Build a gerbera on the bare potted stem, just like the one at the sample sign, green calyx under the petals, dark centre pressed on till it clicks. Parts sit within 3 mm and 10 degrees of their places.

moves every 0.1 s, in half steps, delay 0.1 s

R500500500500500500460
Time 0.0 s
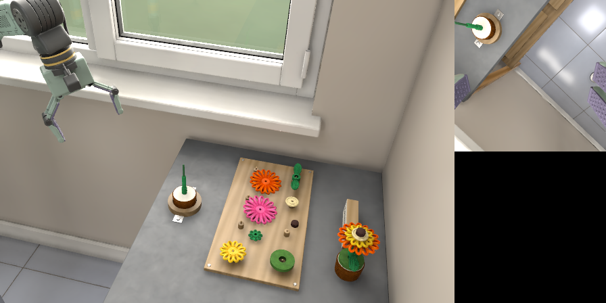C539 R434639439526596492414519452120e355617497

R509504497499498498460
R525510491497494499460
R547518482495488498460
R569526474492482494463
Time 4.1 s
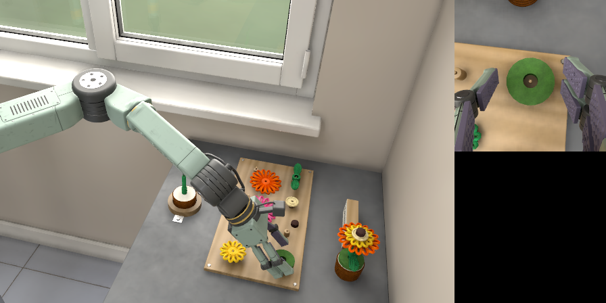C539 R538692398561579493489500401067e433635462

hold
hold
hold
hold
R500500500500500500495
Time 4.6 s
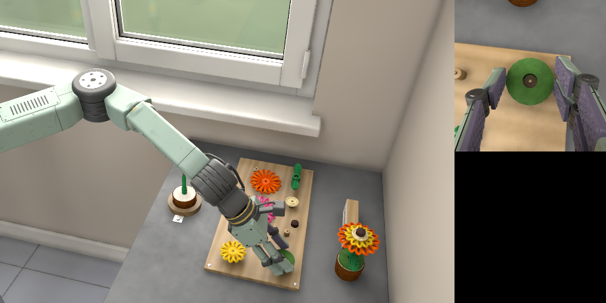C539 R538692398561579493489500401053e433635462

hold
hold
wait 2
R500486500
R497468503
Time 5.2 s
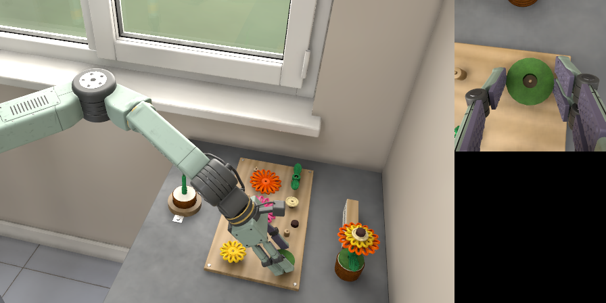C539 R538692398561579493489500401052e433635462

R480456522
R461452541
R445454560
R431454571500498500500
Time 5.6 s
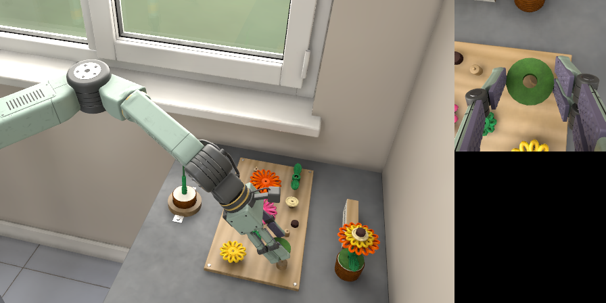C539 R534684402561579493489500401052e429630466

R427456576
R426456574
R427456576501498502500
R428458574
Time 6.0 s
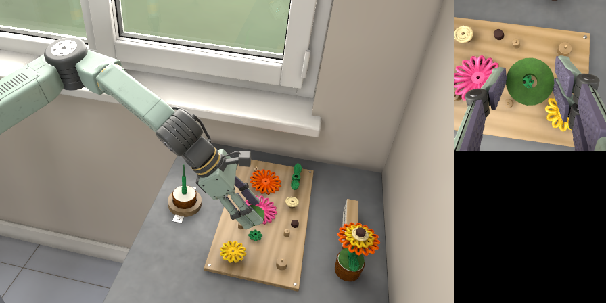C539 R519674417562578494490500401052e413624481

R428458574499498503500
R428458574
R428458574501498502500
R436464567
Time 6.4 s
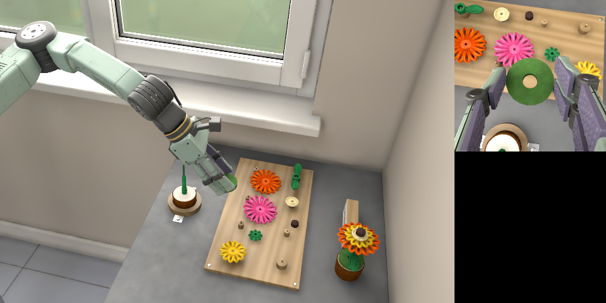C539 R504665433562579494491500400052e394620491

R454478550
R475496526
R491504510
hold
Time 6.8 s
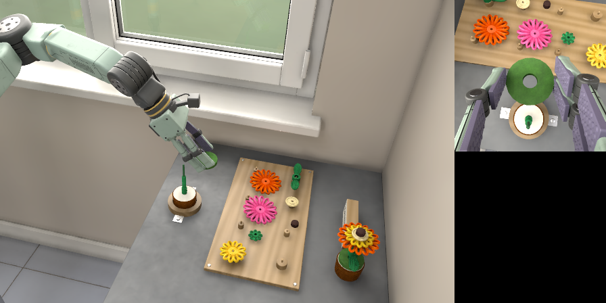C539 R494660443561579495492500400052e380619495

hold
hold
R484500502
R465502504
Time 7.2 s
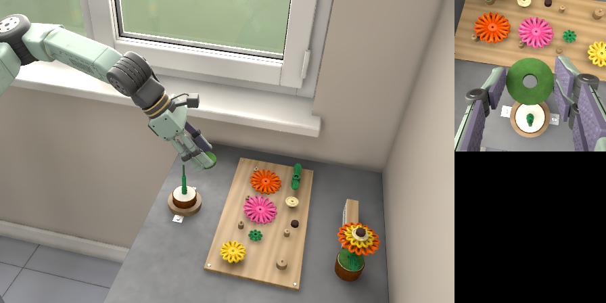C539 R493660444561579495492500400052e380619495

R449502505
R443508505
R459518504
R477528502
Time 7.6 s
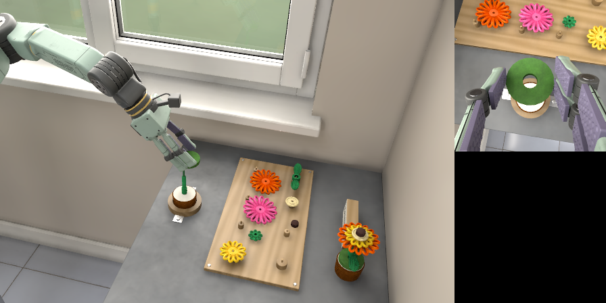C539 R482662445561579495492500400052e371620497

R494534500
R497536499
R500536500
R500536500
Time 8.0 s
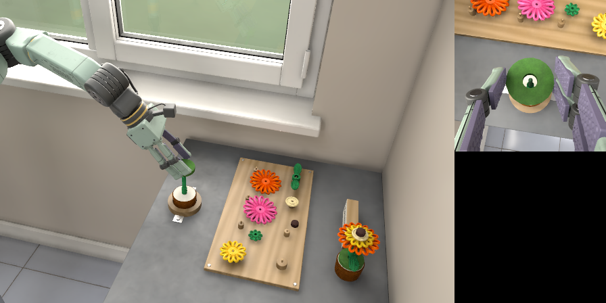C539 R481669445561579495492500400052e369623498

R500536500
R500536500
R500536500
R498536501
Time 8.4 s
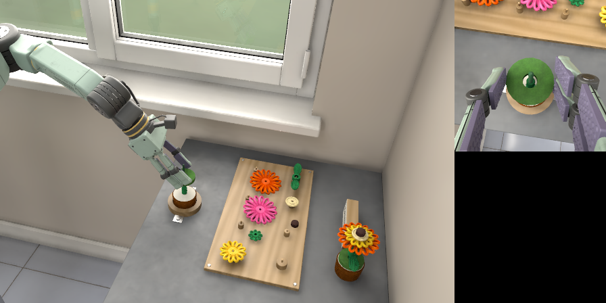C539 R481676445561579495492500400052e369627499

R498536501
R500536500
R500534500
R500534500
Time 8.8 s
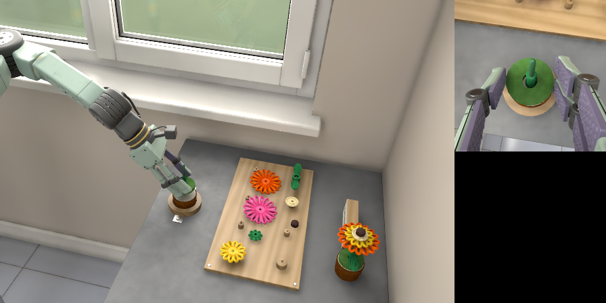C539 R481683445561579495492500400052e369631500

R500520500
R500504500500500500516
hold
R500500500
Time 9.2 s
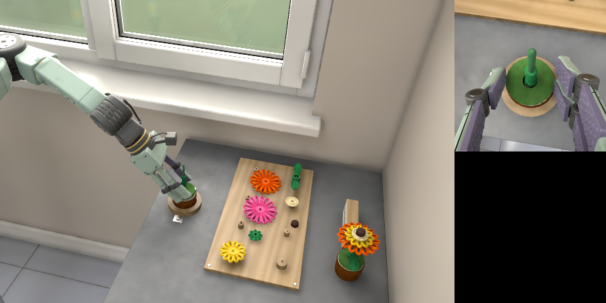C539 R481687445561579495492500400055e370634500

hold
hold
hold
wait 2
R500484500
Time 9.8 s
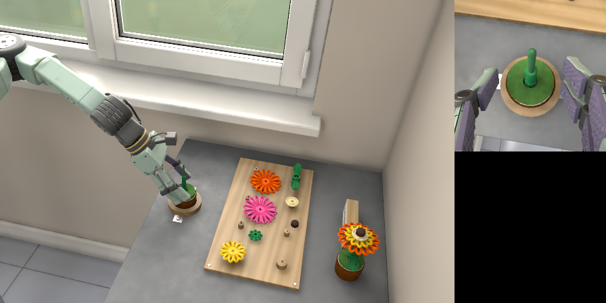C539 R481687445561579495492500400069e369634500

R500464500
R503436503500498500500
R507418508500494500500e501448491
R521410522501482497500
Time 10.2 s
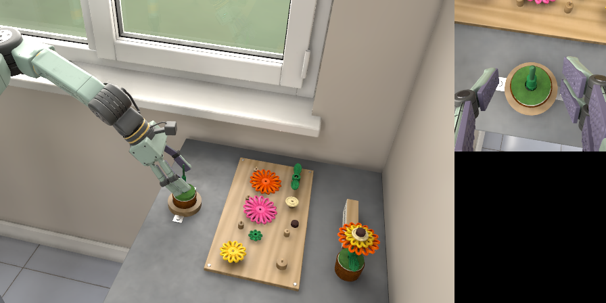C539 R481677445561579496493500400069e369630500

R535416539501468497470
R553436555503452497500
R565458570503440497500
R569476577504434494500
